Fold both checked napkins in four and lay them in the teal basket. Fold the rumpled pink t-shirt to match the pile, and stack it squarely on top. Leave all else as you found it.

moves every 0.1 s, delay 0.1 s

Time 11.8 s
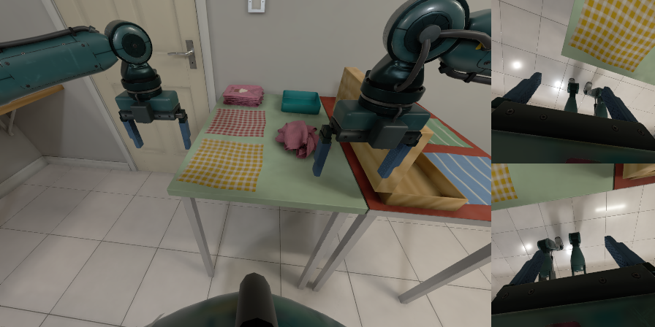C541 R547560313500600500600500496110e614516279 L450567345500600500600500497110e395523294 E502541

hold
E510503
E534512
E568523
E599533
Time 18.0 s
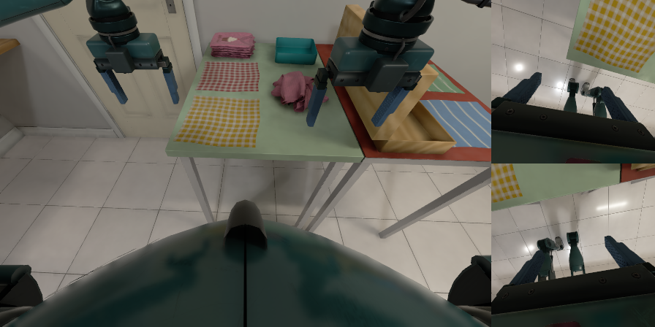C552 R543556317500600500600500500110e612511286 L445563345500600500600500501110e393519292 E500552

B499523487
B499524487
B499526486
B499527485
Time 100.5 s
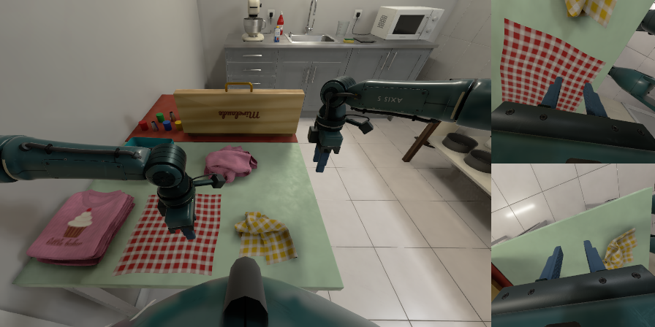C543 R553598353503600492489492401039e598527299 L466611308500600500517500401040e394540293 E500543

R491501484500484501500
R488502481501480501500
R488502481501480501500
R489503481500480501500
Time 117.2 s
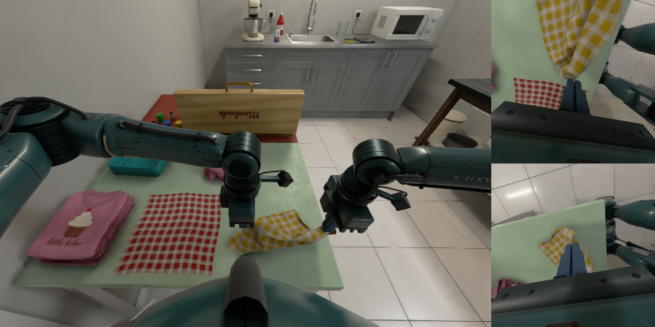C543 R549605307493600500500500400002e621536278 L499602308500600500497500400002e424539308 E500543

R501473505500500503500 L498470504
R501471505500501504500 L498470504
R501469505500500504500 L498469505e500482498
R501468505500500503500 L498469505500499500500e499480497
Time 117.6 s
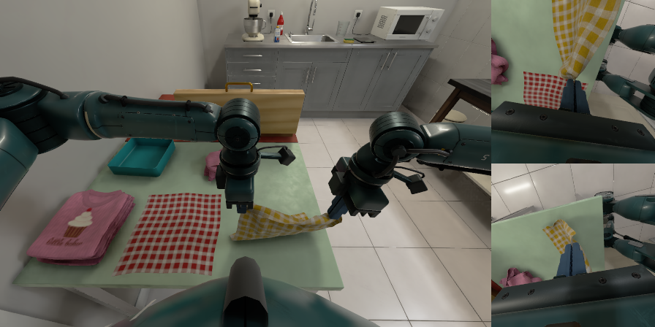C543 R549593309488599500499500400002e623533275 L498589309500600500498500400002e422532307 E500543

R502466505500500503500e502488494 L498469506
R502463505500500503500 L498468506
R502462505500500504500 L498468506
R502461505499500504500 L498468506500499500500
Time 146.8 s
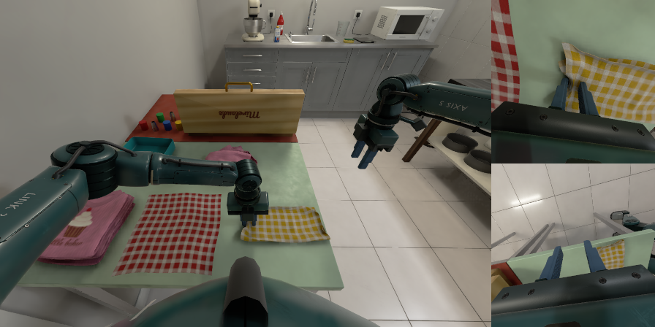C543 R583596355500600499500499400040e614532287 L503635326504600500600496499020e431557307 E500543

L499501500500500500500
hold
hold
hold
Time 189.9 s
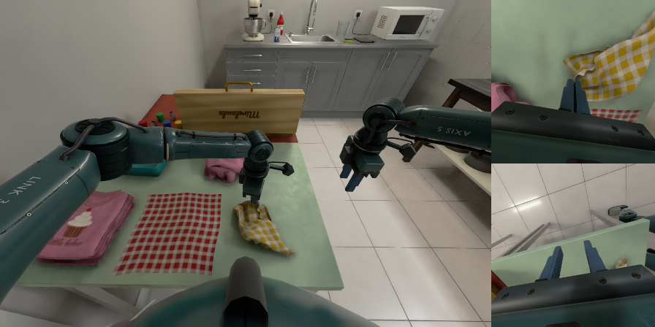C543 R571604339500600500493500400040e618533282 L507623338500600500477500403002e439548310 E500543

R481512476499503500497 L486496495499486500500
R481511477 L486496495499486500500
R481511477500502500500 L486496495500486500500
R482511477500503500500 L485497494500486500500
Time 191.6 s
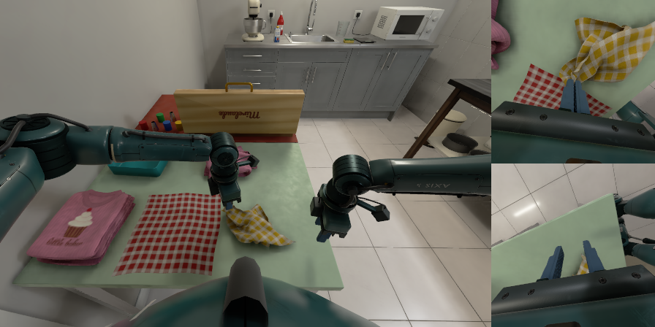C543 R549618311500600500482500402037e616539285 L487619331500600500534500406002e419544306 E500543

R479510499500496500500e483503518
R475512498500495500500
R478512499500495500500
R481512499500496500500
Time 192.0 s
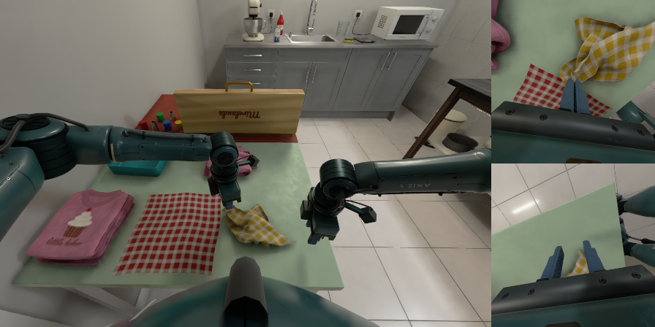C543 R542621310501600500487500401037e610540290 L487619331500600500533500406002e419544306 E500543

R484512499500496500500
R488512499500495500500
R492512500500495500500
R495511500
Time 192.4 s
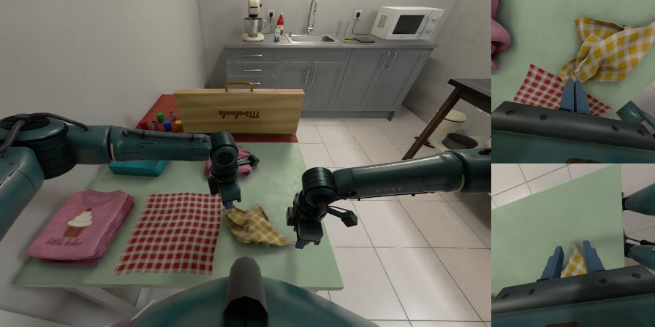C543 R535627310501600500494500400037e604544295 L487619331500600500533500406002e419544306 E500543

R496511500
R498512500
R499512499
R499512500
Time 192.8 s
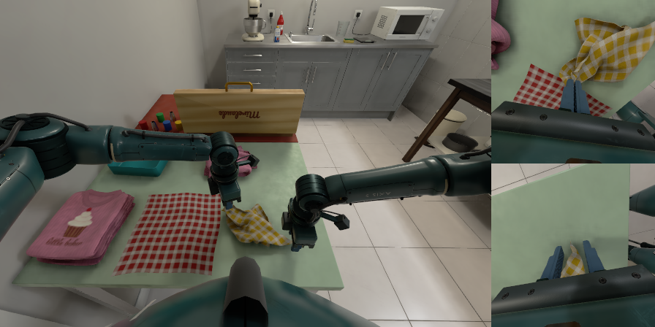C543 R533632310501600500496500400037e602547297 L487619331500600500533500406002e419544306 E500543

R499511500
R499507500
R500502500
hold
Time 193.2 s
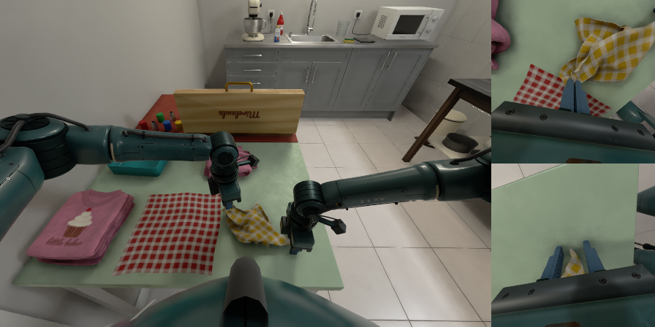C543 R533636310501600500496500400037e600549297 L487619331500600500533500406002e419544306 E500543

hold
R500501500500500500496
R500501501
R500501501500500500496
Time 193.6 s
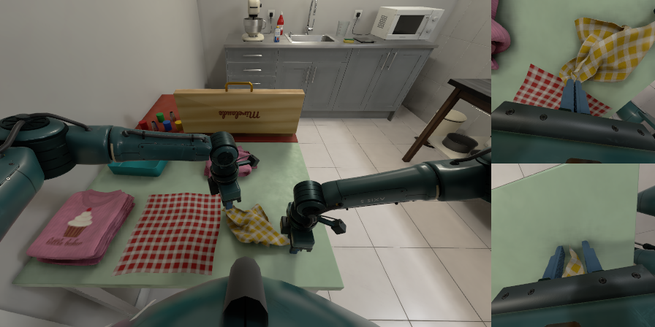C543 R533636310501600500496500400033e601549297 L487619331500600500533500406002e419544306 E500543

R500501502
R500501501500500500496
hold
R500501501500500500496
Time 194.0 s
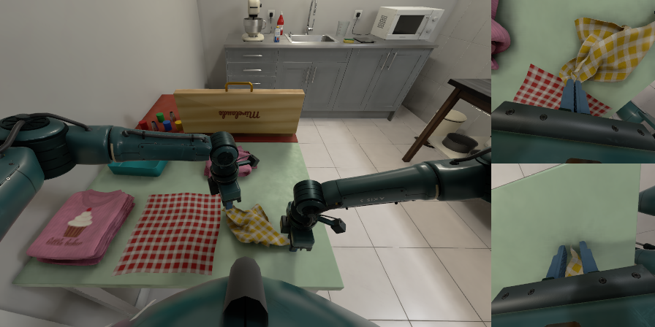C543 R533636310501600500496500400025e601549297 L487619331500600500533500406002e419544306 E500543

hold
R500501501500500500496
hold
hold
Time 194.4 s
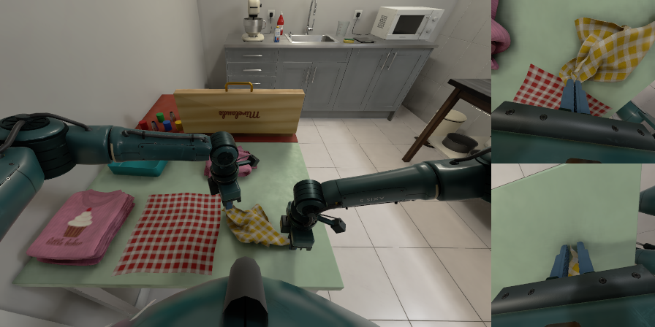C543 R533636310501600500496500400016e601549297 L487619331500600500533500406002e419544306 E500543

R500501501500500500496
hold
R500501501500500500497
hold
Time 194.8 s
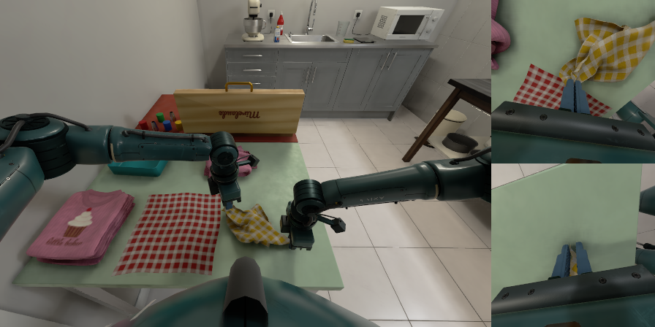C543 R533636310500600500496500400009e601549297 L487619331500600500533500406002e419544306 E500543

R500500500500500500497
hold
R500499500500500500497
hold
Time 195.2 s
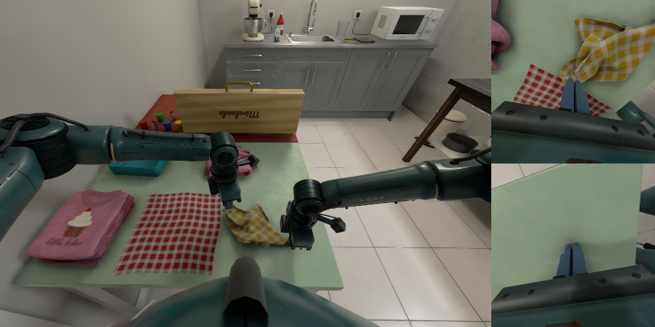C543 R533636310500600500496500400002e601549297 L487619331500600500533500406002e419544306 E500543

hold
R500499500500500500505
hold
hold
hold
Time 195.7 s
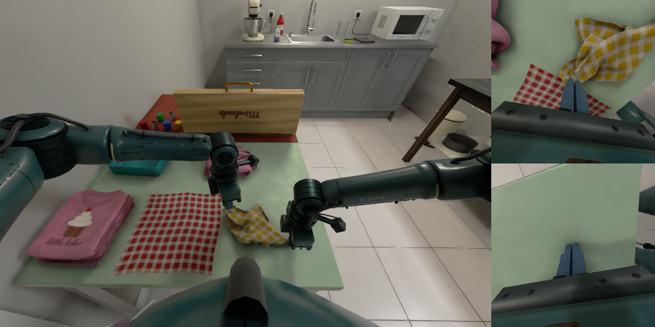C543 R533635310500600500496500400002e601549297 L487619331500600500533500406002e419544306 E500543

hold
hold
hold
hold
R504488503 L500493499
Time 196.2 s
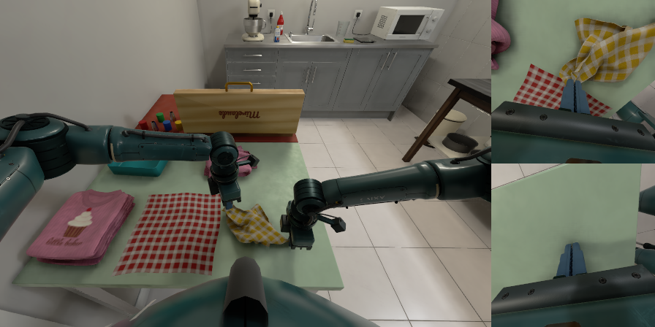C543 R533635310500600500496500400002e601549297 L487619331500600500533500406002e419544306 E500543

R509475507 L500487498
R510469508e512479494 L500483497
R510469507e510480494 L500483497
R509469508e509481494 L500482499
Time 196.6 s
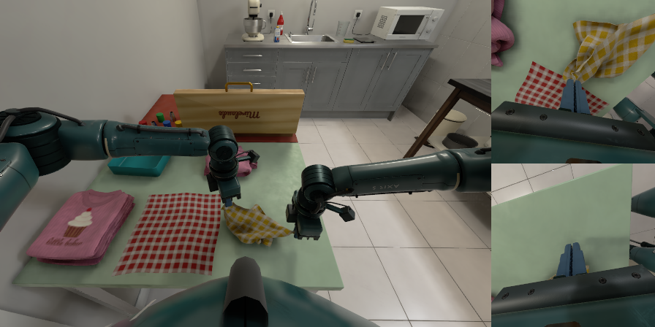C543 R536625313500600500496500400002e604544295 L487614330500600500533500406002e418542306 E500543

R508469509 L500481499500500499500
R507470509 L500480499500502496500
R506470509500499500500 L500478500501504494500
R506470509 L500478501501505493500
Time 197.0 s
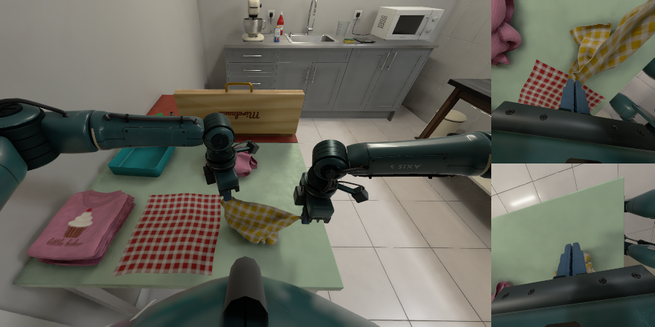C543 R539613317500600500496500400002e608537293 L487606329503600500532499405002e416539306 E500543

R507469509 L500478501501506493500
R507469509 L501477501501506493500
R506470510500499500500 L501476501501506493500e488491494
R506470510 L501475502501506492500e489490494
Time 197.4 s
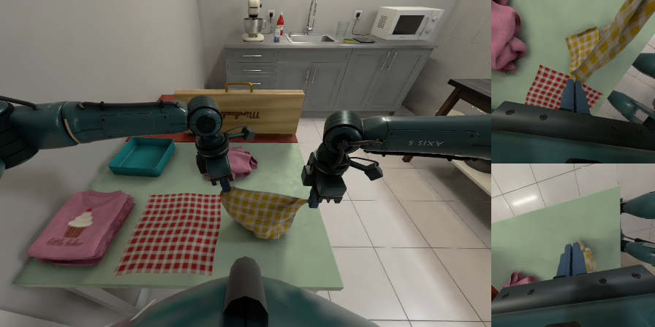C543 R542599321500600500497500400002e610531290 L488596330514599502523498403002e410536303 E500543

R506470510 L501475502501506492500
R505469510e500485497 L501474502502505493500
R505469510500499499500e499485498 L502474502502505493500
R505469510e497486499 L502472503501506493500
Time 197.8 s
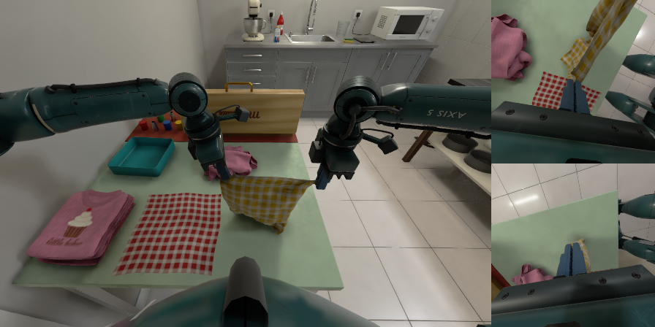C543 R544586325500600500498500400002e611526288 L488585330525597502515498401002e405532300 E500543

R504470510 L502472503501506493500
R504470511 L502471504501506493500
R503469512500499500500 L502470504501506493500
R503469512 L502469504501506493500
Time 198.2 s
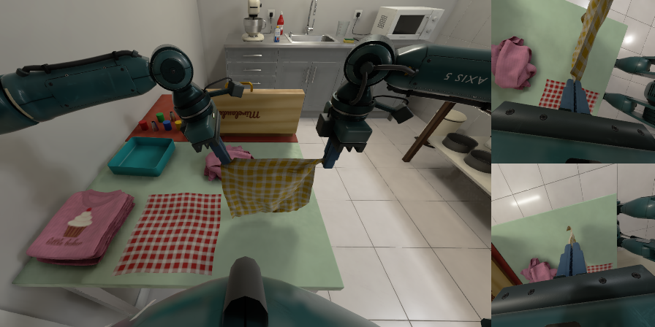C543 R546573329501600500499500400002e610520288 L489573332535594501506499400002e403530299 E500543

R503471511 L502471504501505493500
R502482506 L501481503501503495500
hold
hold
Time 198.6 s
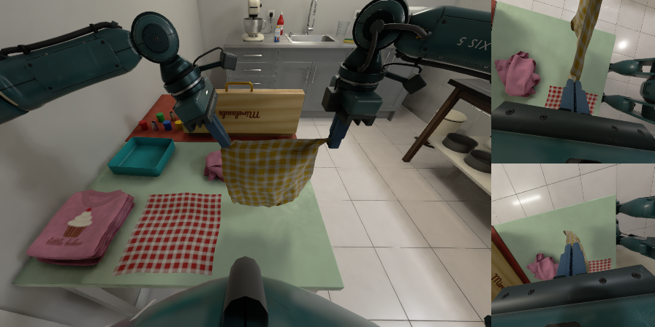C543 R547563333501600500499500400002e608517289 L490563333543590500500500400002e402529298 E500543

hold
hold
hold
L500501499
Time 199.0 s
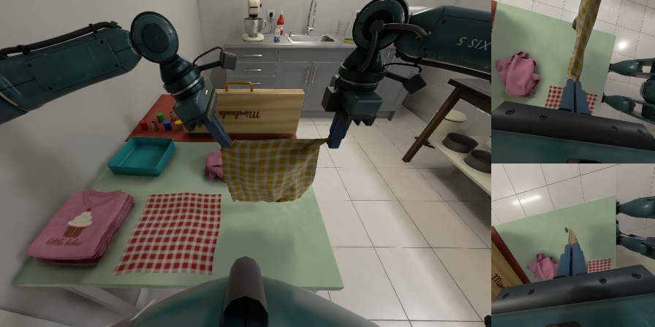C543 R547563333501600500499500400002e608517289 L490563333543590500500500400002e401529298 E500543

hold
hold
hold
hold
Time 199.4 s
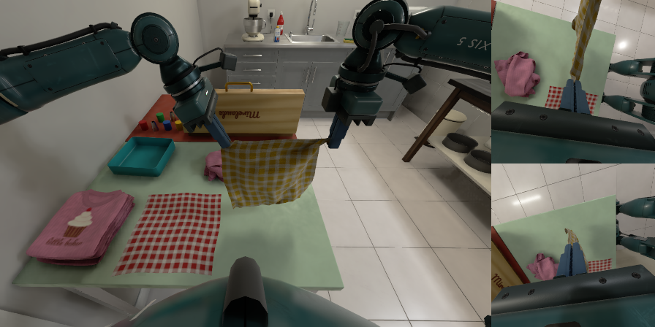C543 R547563333501600500499500400002e608517289 L490563333543590500500500400002e401529298 E500543

hold
hold
hold
hold
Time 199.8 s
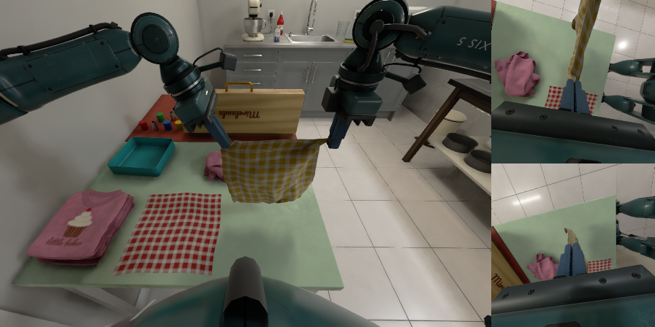C543 R547563333501600500499500400002e608517289 L490563333543590500500500400002e401529298 E500543

hold
hold
hold
hold
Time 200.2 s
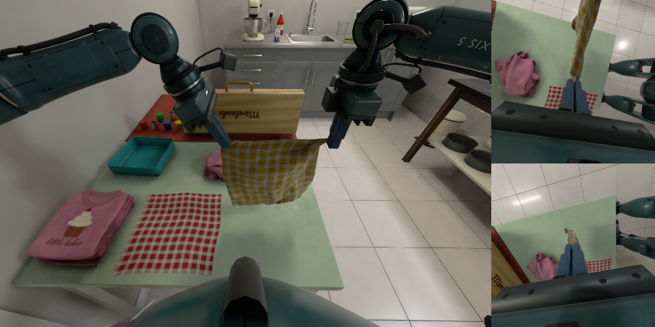C543 R547563333501600500499500400002e608517289 L490563333543590500500500400002e401529298 E500543

hold
hold
hold
hold
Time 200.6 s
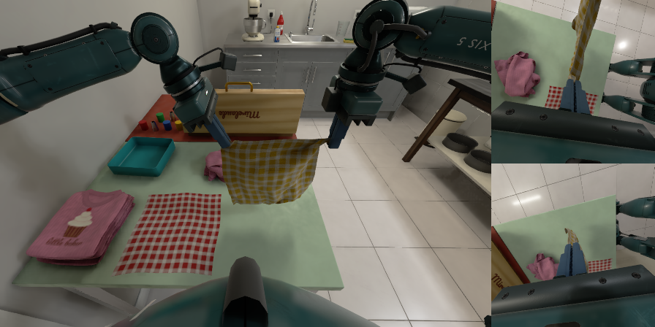C543 R547563333501600500499500400002e608517289 L490563333543590500500500400002e401529298 E500543

R500502513 L499502513
R499504525 L499504525
R499507528 L499507528e510501506
R500508523 L499509523
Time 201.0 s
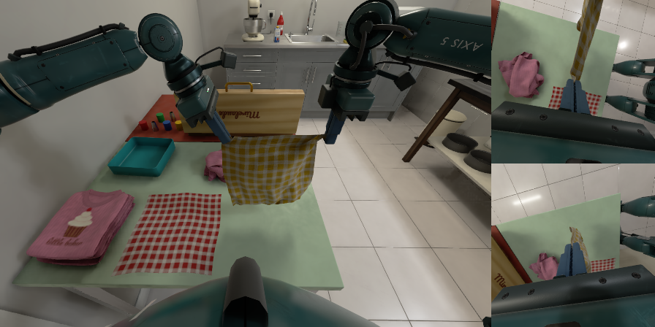C543 R546564339501600500499500400002e606517291 L490564340543590500500500400002e403530299 E500543

R500509515 L499509515
R500510509 L500511508
R500513502 L500513502
R500515496e504503498 L500515497
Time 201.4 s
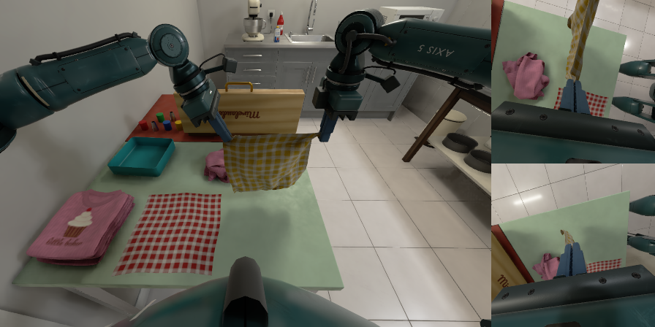C543 R546568345501600500499500400002e602519294 L490569345543590500500500400002e406531301 E500543

R500518491e506505497 L499517491
R500519488e507506496 L499520487
R500521485e509508495 L500521485
R500521484e508506495 L500521485
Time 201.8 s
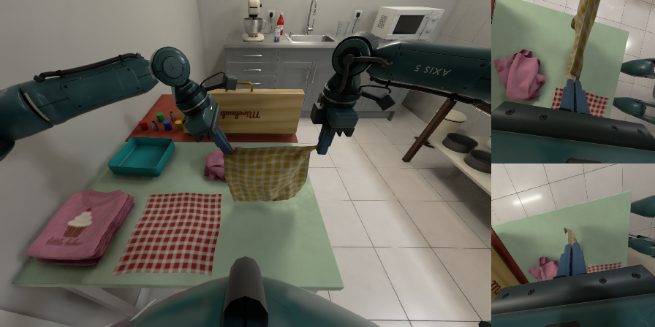C543 R546576341501600501499501400002e605521293 L489576341543590500500500400002e404534300 E500543

R500520483e508507495 L500520483
R500520482 L500520482
R500519480 L500520480
R500519478 L500520478
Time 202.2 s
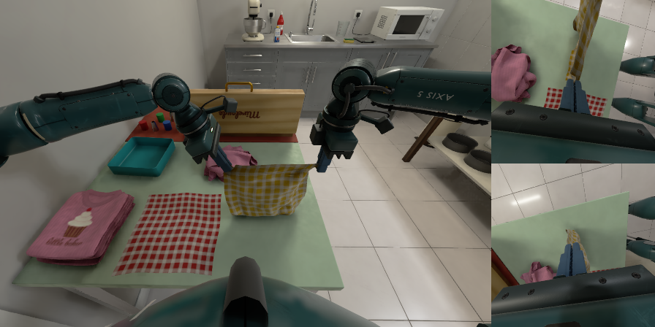C543 R546585334501600501499501400002e608524291 L490585334543590500500500400002e400538298 E500543

R499519476 L499519476
R499520474 L500519474e492503494
R500519472 L500519472e493505494
R500519470 L500519470e492508493
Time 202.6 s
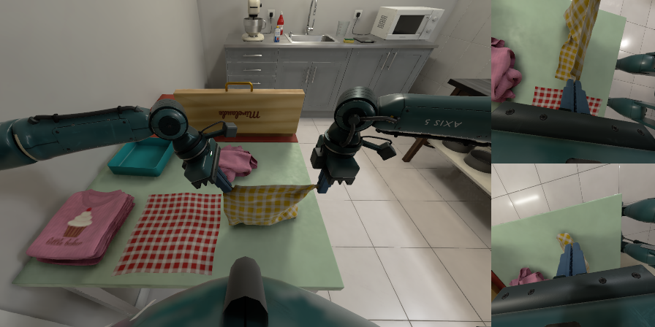C543 R546593323501600500499500400002e612528288 L489593324543590500500500400002e397541295 E500543

R500519468 L500519468e492508493
R500520466 L500519466500501500500
R499519465 L500519464
R499519463 L500519462
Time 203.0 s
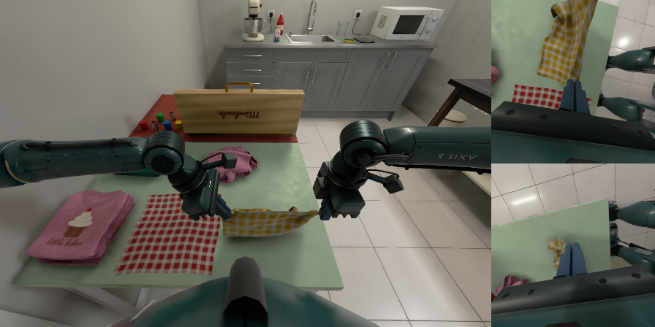C543 R546602310500600500499500400002e616531284 L489602310543590500500500400002e393545292 E500543

R500518461 L499519461
R500517462e505508494 L499518462
R500511476e503503497 L500511475
R499504491
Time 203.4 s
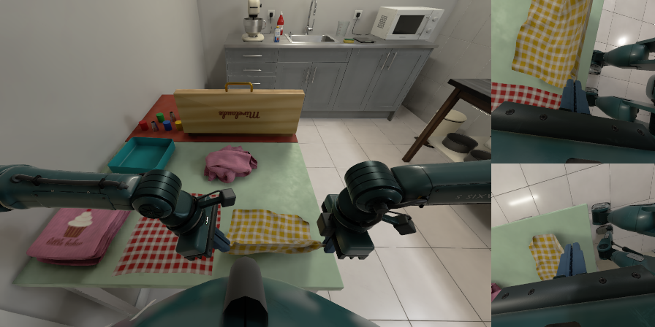C543 R546609294500600500500500400002e619535281 L489609294543590500499500400002e391550289 E500543

hold
hold
hold
hold
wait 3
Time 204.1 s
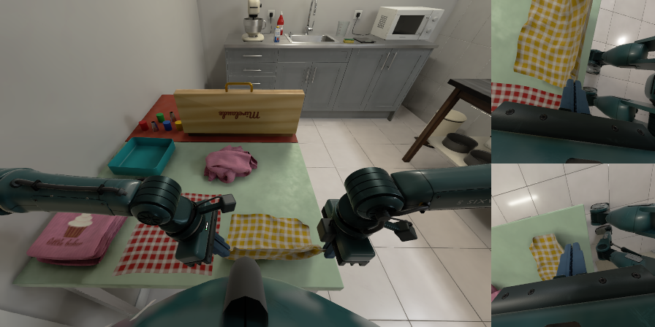C543 R546610293500600500500500400002e618536281 L489610293543590500499500400002e391551289 E500543

R501500503 L501500505
R501500507 L501500509
R501500510 L501500512
R500500511 L501500514
R500500512 L501500515
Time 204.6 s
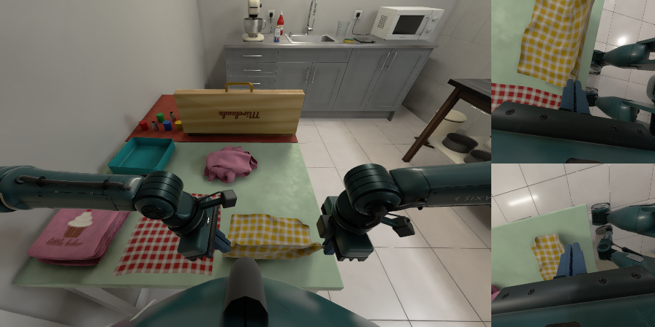C543 R547610296500600500500500400002e618536282 L490610296543590500499500400002e391550290 E500543

R501501513 L500500516
R501502516497500500500 L500502518497500500500
R501504519493500500500 L501504521493500500500
R501508523491500500500 L501507523491500500500e509499508
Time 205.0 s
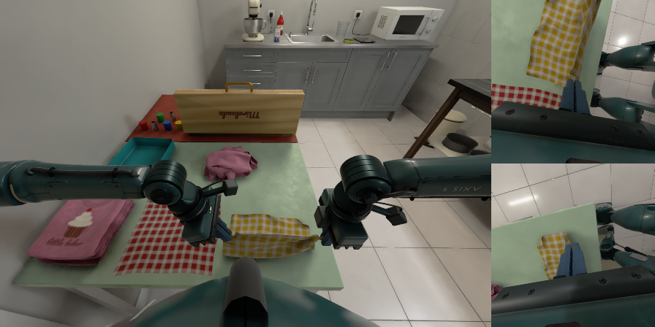C543 R547610301501600499500499400002e617536283 L490610303543590498499498400002e393550291 E500543

R501512525491500500500 L500510525491500500500
R501514525491500501500 L500513526491500500500
R501516526491500501500 L501515525491500500500
R501517525491500500500 L501516523492500500500
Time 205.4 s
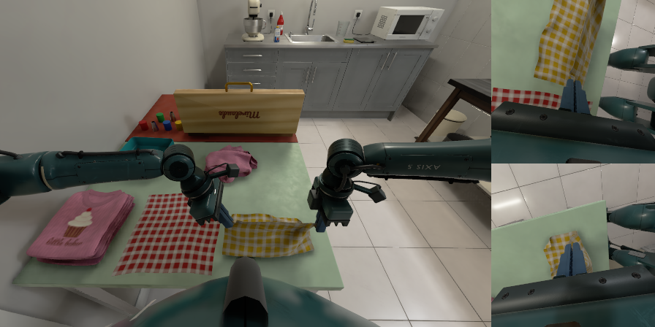C543 R547614311500599485499485401002e612538288 L490614314543589486499485401002e397551294 E500543

R501517522492500500500 L500516521492500501500
R501517519492500500500 L500516519491500501500
R502517517491500500500 L501517517490500500500
R501519515490500500500 L500519516491500500500
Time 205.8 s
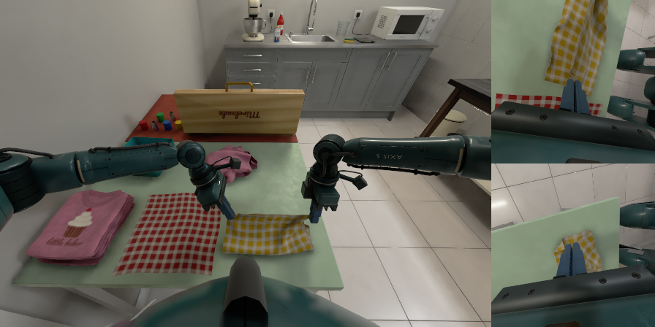C543 R547621321500596473499473404002e605543295 L491620323542587475499472404002e405556298 E500543

R501521514491500500500 L500521515491499500500
R501522512491500500500 L500522513491499500500
R501521511491500500500 L500521510491500500500
R501514506 L500513506
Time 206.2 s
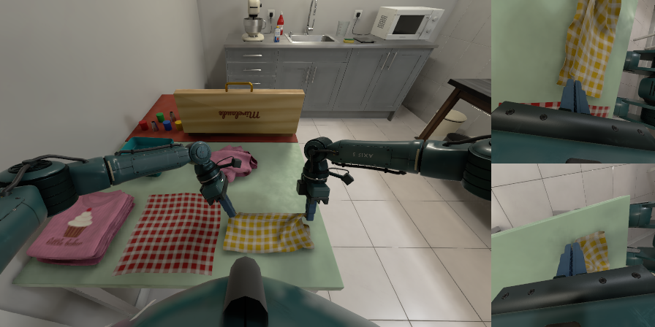C543 R547630327500591459499459409002e596549300 L491629329543582463500459409002e414563300 E500543

hold
L499500500500500501500
R500499500500500500500
hold
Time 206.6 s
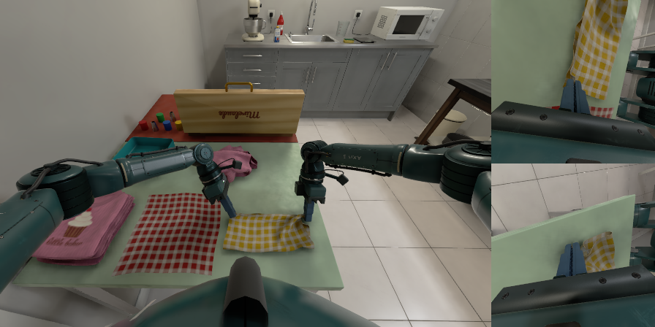C543 R548633329500589455499455411002e593552301 L491632331542581459499455411002e418565301 E500543

hold
hold
R500500500500500500510 L500500500500500500510
R501500501500500500516 L500500501500500500516
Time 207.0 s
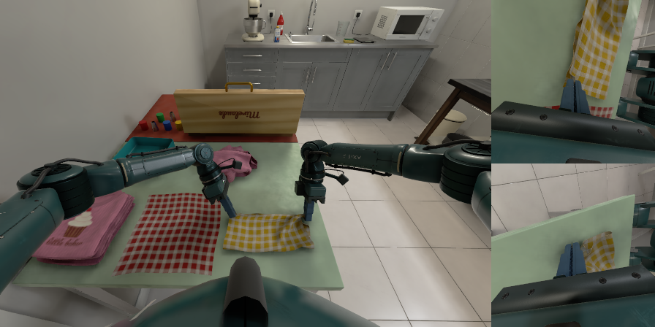C543 R548633329500589455499455411002e593552301 L491632331542581459500455411002e418565301 E500543

R501499501 L499499501
R501498502501500500510 L498498502501500500508
R502497503505500500500e506491498 L497497505505500500500
R504496504510500500503 L497495508510500500503
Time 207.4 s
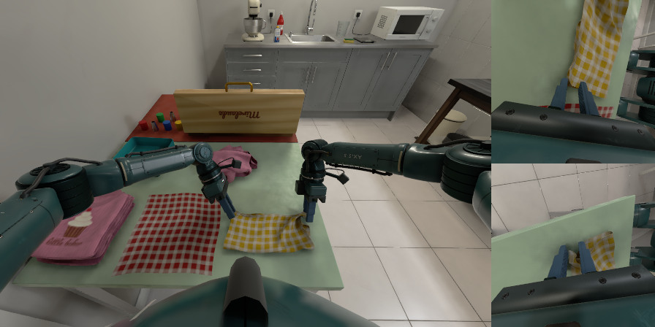C543 R548633330500590456499456410021e593552301 L490632331542581460500456410021e418565301 E500543

R506494505513500500500 L497494509513500500500
R507493507513500500500 L497493509513499500500
R509491508510500499500 L498493506509496503500e489487500
R510489507508500499500 L499492502505493507505
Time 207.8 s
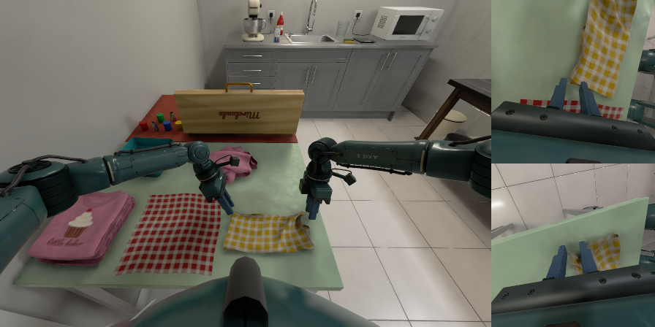C543 R551631332500596472500472404024e599547298 L489629335542587475501472404024e412562300 E500543

R513487507507500500500 L501492499503491509500
R514485508506500500503 L501491498503490509503
R516483508506500500500 L500491497503490508500
R518481508506500500504 L499491496503490508500
